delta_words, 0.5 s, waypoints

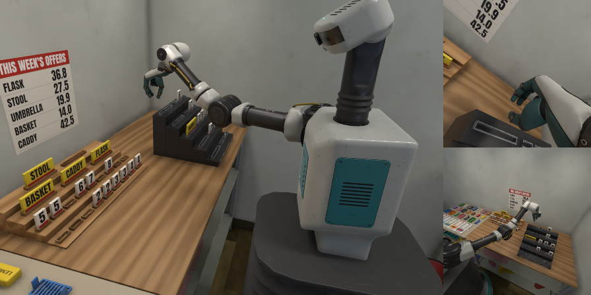R -256 359 1175, -1 99 17, -95 -7 32, 19, tips 15 30 124, 24 63 125, 6 64 125, -10 40 66, -21 39 60. Base. Camera 619, 4 44 89, 100 -9 0

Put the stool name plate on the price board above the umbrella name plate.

R left 6 near 5 tipaway 1 tipright 1 open 1t500499500i500500500m500500500r500500499l500500500 B534585633
